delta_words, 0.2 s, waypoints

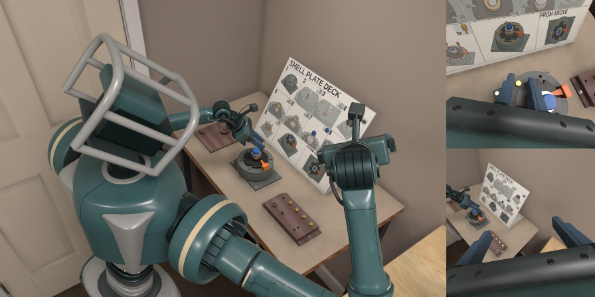R 272 533 581, 33 49 81, 91 -38 -14, 110. L 134 940 1038, 69 73 2, 3 0 -100, 24. Base. Camera 1037, 0 68 73, 100 1 0

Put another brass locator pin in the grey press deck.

R right 0 L left 10 up 32 near 10 cw 1 tipright 1 open 3 B500500500
